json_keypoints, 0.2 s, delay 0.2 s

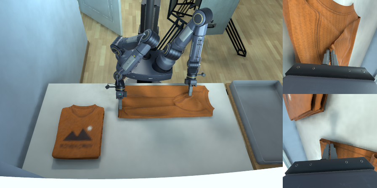R 493 -129 25, 70 10 -71, -70 -10 -71, 3. L 317 360 30, 59 8 -80, 79 11 60, 4. Base. Camera 1083 45 1132, -55 -3 -84, -11 99 3
{"right": {"points": [408.7, -140.4, 109.6, 500.8, -127.8, 32.9, 485.0, -130.1, 16.9]}, "left": {"points": [245.8, 350.4, 126.2, 326.6, 361.5, 37.3, 307.5, 358.8, 22.9]}, "base": [0.0, 0.0, 0.000]}

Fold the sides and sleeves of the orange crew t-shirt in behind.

{"right": {"points": [403.8, -141.4, 116.6, 502.8, -127.4, 46.0, 468.4, -132.2, 13.1]}, "left": {"points": [243.0, 349.7, 132.7, 329.8, 361.6, 46.9, 288.6, 355.9, 19.0]}, "base": [-0.2, 0.0, 0.000]}
